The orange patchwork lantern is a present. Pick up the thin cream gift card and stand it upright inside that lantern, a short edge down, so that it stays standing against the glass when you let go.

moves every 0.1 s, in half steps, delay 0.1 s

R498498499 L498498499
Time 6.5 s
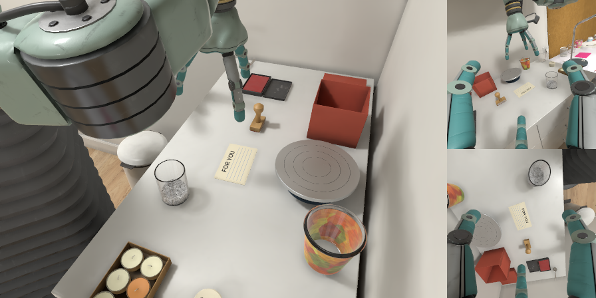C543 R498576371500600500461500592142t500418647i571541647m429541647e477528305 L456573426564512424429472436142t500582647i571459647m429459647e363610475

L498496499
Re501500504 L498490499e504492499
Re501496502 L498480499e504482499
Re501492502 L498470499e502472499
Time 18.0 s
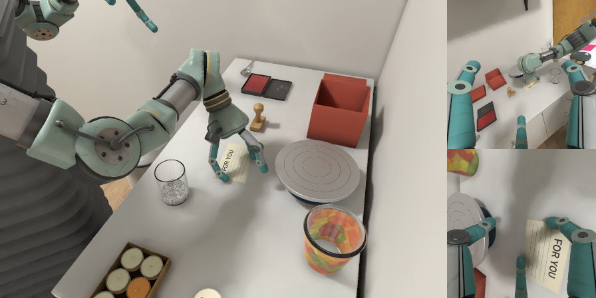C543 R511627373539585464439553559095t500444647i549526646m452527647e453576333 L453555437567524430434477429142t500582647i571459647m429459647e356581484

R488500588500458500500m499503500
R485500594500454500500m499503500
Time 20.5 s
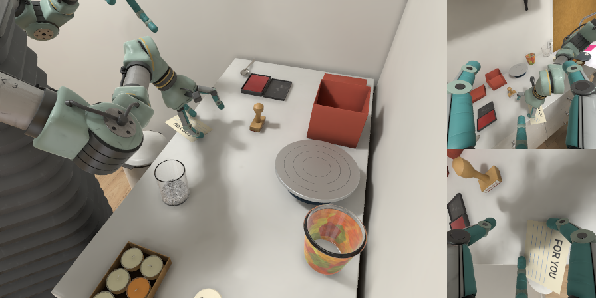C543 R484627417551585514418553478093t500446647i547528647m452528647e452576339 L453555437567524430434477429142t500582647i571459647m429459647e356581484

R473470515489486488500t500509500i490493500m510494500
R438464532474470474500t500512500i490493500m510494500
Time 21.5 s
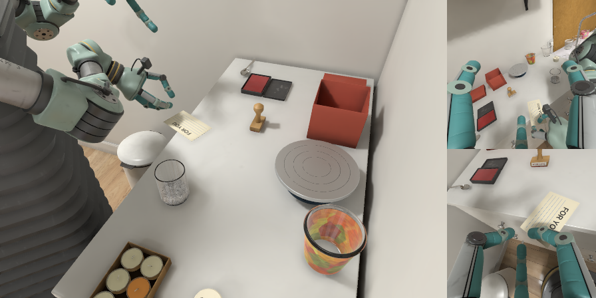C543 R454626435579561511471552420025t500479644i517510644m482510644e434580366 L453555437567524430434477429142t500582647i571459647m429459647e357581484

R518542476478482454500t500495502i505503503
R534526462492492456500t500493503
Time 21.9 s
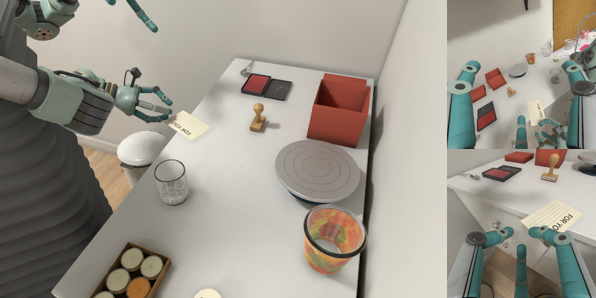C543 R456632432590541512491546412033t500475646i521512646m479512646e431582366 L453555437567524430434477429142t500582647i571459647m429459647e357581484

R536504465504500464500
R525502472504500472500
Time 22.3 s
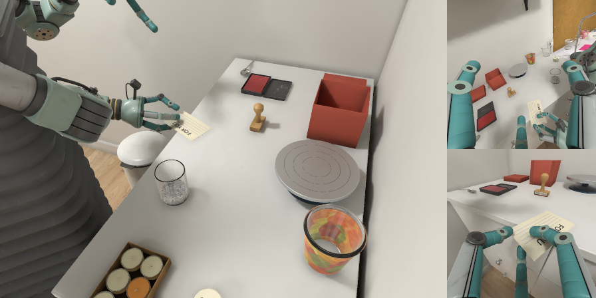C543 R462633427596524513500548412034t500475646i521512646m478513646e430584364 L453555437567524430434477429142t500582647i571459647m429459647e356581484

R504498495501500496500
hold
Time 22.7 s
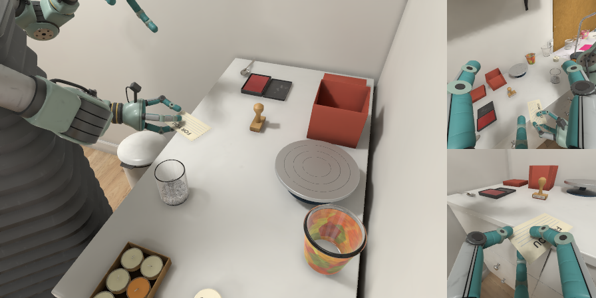C543 R462633427597521513502549413034t500475646i521512646m478513646e430584364 L453555437567524430434477429142t500582647i571459647m429459647e356581484

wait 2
R497496495
R497494495
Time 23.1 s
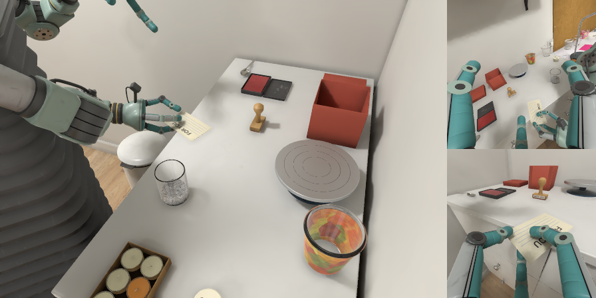C543 R462633427597521514502549413034t500475646i521512646m478513646e430584364 L453555437567524430434477429142t500582647i571459647m429459647e357581484

hold
hold
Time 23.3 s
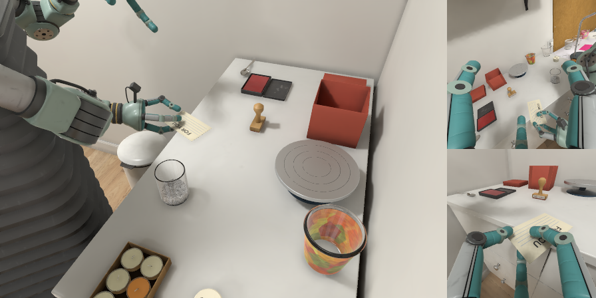C543 R462632426597521514502549413034t500475646i521512646m478513646e430584363 L453555437567524430434477429142t500582647i571459647m429459647e357581484

hold
Rt500504500i497498500m503498500
Rt500512500i490494500m510494500
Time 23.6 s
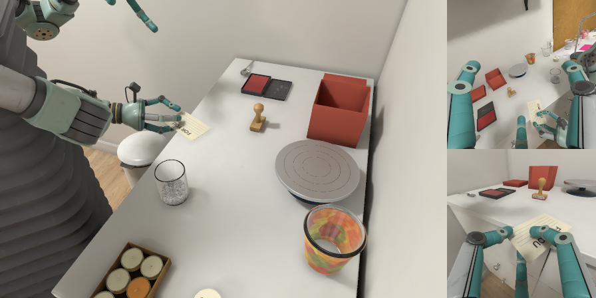C543 R462632426597521513502549413033t500476646i521512646m479512646e430584363 L453555437567524430434477429142t500582647i571459647m429459647e357581484

hold
Rt500511500i490494500m510494500
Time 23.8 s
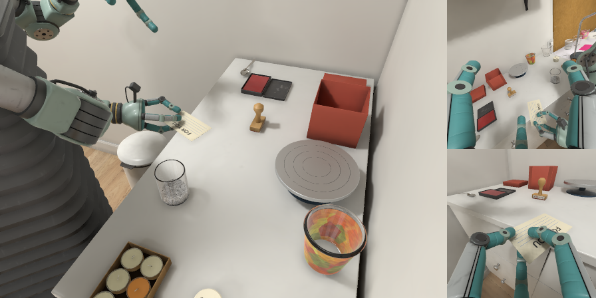C543 R462632426597521513502549413017t500484647i514508647m485509647e430584363 L453555437567524430434477429142t500582647i571459647m429459647e356581484

Rt500503499i496498498m504498498
Rt500502500i498499500m502499500
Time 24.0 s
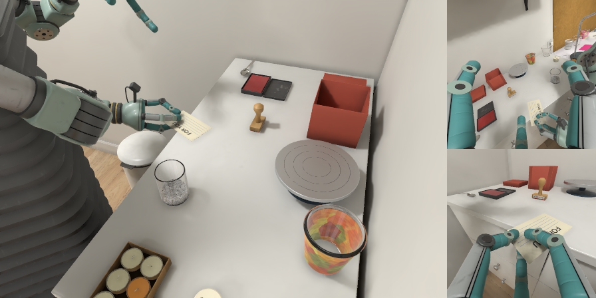C543 R462632426597521513502549413008t500488646i510506646m489506646e430584363 L453555437567524430434477429142t500582647i571459647m429459647e356581484

Rt500502499i498499499m502499499
Rt500505498i494496497m506496497
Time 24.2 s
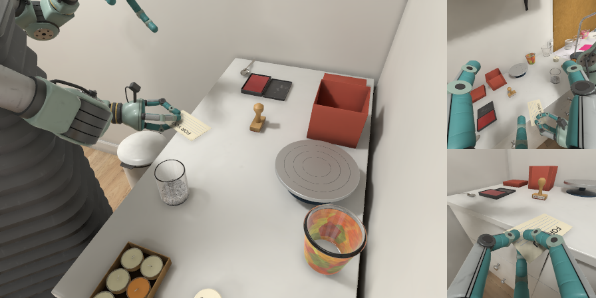C543 R462632426597521513502549413008t500488646i510506646m489506646e430584363 L453555437567524430434477429142t500582647i571459647m429459647e356581484

Rt500506497i492495496m508495496
hold
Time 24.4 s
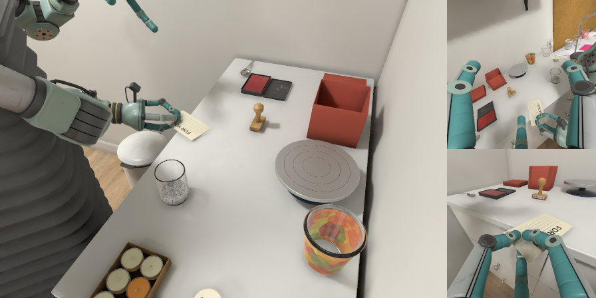C543 R462632426597521513502549413003t500491645i508504645m491505645e430584363 L453555437567524430434477429142t500582647i571459647m429459647e356581484

Ri495499498
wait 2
R502490492502500501500
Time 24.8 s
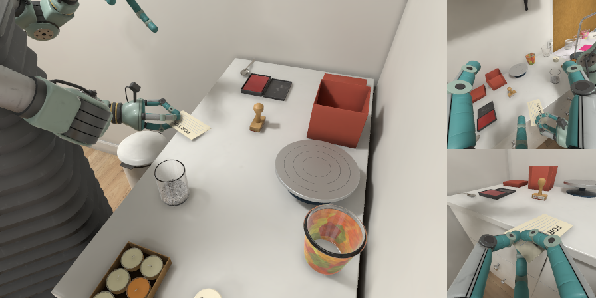C543 R462632426597521513502549413002t500491645i507503645m491505645e430584363 L453555437567524430434477429142t500582647i571459647m429459647e356581484

R508482488504502501500i495500498
R519464472511506505500
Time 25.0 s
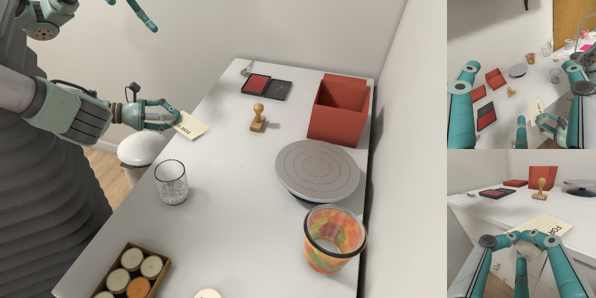C543 R462632426597521514502549413002t500491645i507503645m491505645e430584363 L453555437567524430434477429142t500582647i571459647m429459647e356581484

R532448455521512508500
R549428433534520512500e563494423
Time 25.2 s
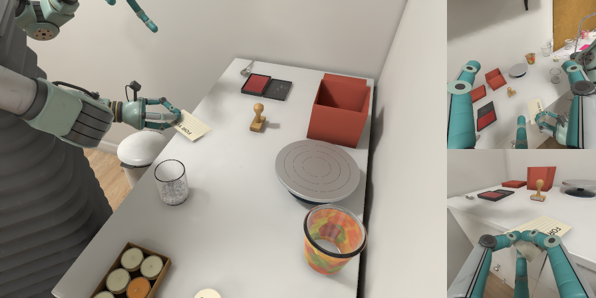C543 R464629424597523512499552415002t500491645i507503645m491505645e433584359 L453555437567524430434477429142t500582647i571459647m429459647e356581484

R565412413545526516500
R580400399557534519500
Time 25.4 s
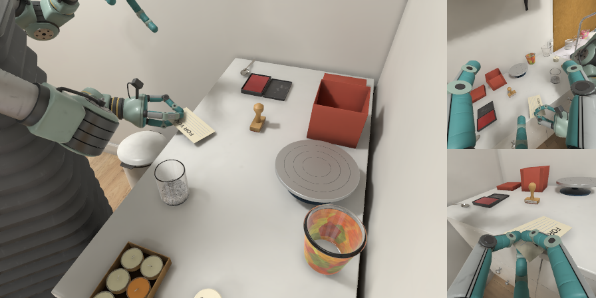C543 R467625420596524510494558419002t500491645i507503645m491505645e436584356 L453555437567524430434477429142t500582647i571459647m429459647e357581484

R587392388563538521500
R594392382567542520500
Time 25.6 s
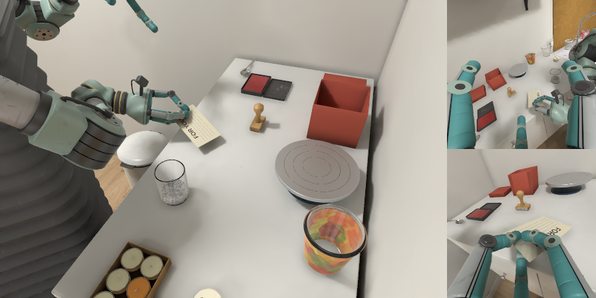C543 R475616410595530504481571432002t500491645i507503645m491505645e443583343 L453555437567524430434477429142t500582647i571459647m429459647e357581484

R595394376568544518500
R598400373568546516500e532484386
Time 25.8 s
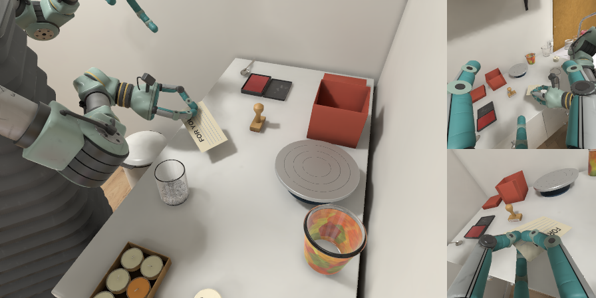C543 R482608401594535500470580448002t500491645i507503645m491505645e446583334 L453555437567524430434477429142t500582647i571459647m429459647e356581484

R599408369566546516500e530480392
R602416368563548512500e526476397
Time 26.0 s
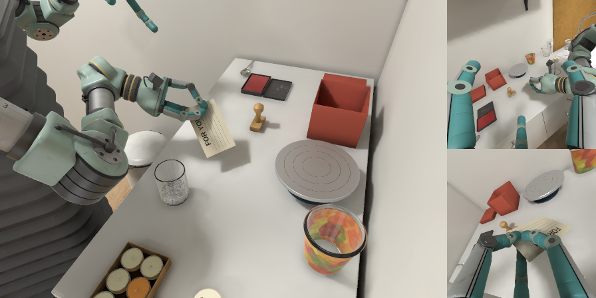C543 R487603394592538496463585462002t500491645i507503645m491505645e447583329 L453555437567524430434477429142t500582647i571459647m429459647e356581484

R602424366561550512500e523474402
R605426364560550509500i495500498m506495496
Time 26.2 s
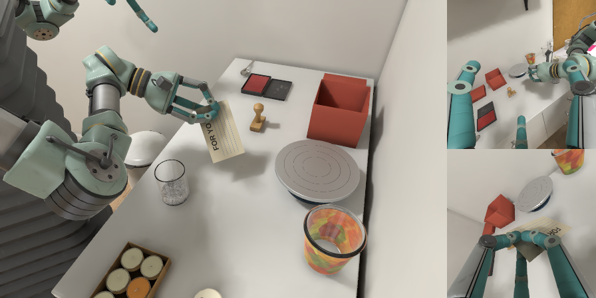C543 R496596381589544490455588486002t500491645i507503645m491505645e449580318 L453555437567524430434477429142t500582647i571459647m429459647e356581484

R606428362560552507500
R606428362559554505500
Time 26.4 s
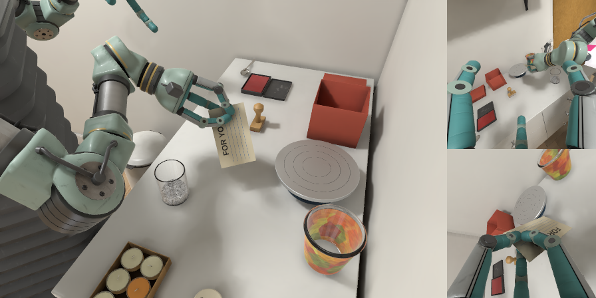C543 R504591371587548486453588506002t500491645i507503645m491505645e451578311 L453555437567524430434477429142t500582647i571459647m429459647e356581484

R606428362557556504500i495498498m506497497
R605430364555556504500
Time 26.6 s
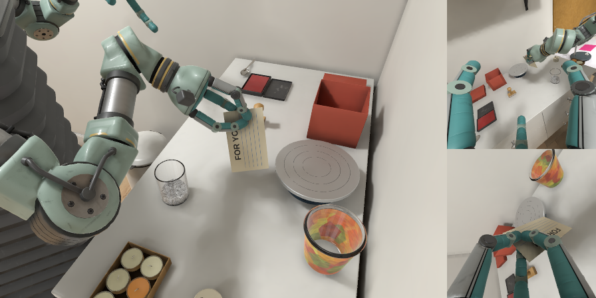C543 R510587363585550483453586522002t500491645i507503645m491505645e451577308 L453555437567524430434477429142t500582647i571459647m429459647e356581484

R602434366551554503500e524456447
R599442369546550501500
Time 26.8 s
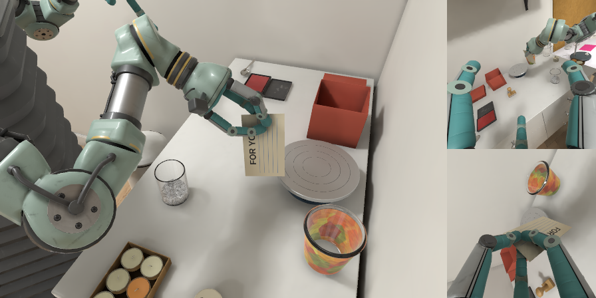C543 R520581350580555477458579544001t500491645i507503645m491505645e453573301 L453555437567524430434477429142t500582647i571459647m429459647e356581484

R596454374539544501500
R590470381531534501500
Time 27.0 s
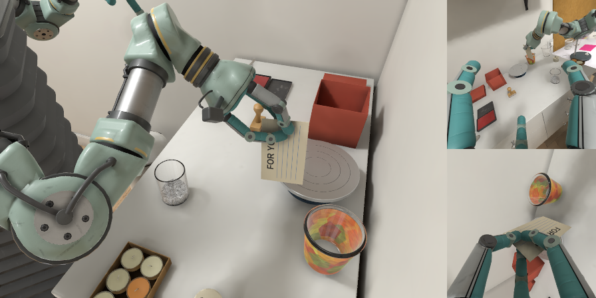C543 R527577340577558473464574558001t500491645i507503645m491505645e454569297 L453555437567524430434477429142t500582647i571459647m429459647e356581484

R584484387523524499500
R574494397515518498500
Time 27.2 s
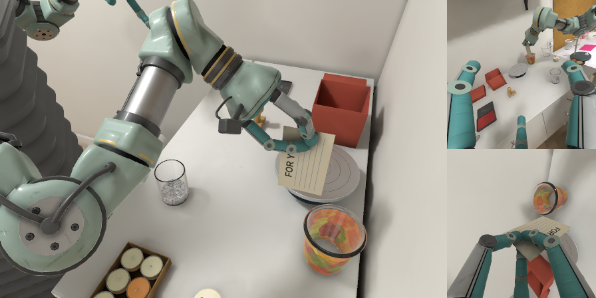C543 R533576334575560472468570564001t500491645i507503645m491505645e455568295 L453555437567524430434477429142t500582647i571459647m429459647e356581484

R564500411511512499500
R550502431506508500500
